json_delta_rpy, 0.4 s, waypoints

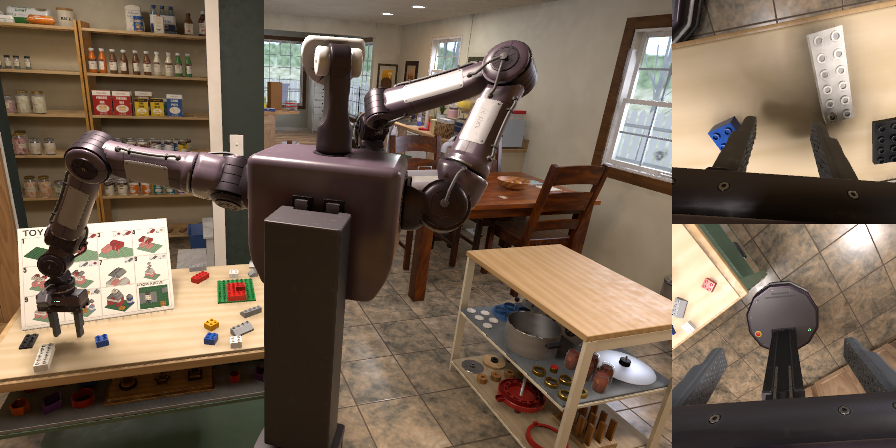R 306 -34 447, 0 0 -100, 0 -100 0, 110. L 47 711 75, 0 0 -100, -26 97 0, 50. Base. Camera -807 -198 789, 92 20 -33, 23 -97 5

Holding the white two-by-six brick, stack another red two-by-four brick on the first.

{"right": {"position": {"x": 0.0, "y": 0.3, "z": -0.1}, "rotation": {"roll": 0.0, "pitch": 0.1, "yaw": 0.0}}, "left": {"position": {"x": -52.6, "y": 33.9, "z": -17.2}, "rotation": {"roll": 0.4, "pitch": -0.1, "yaw": 19.4}}}
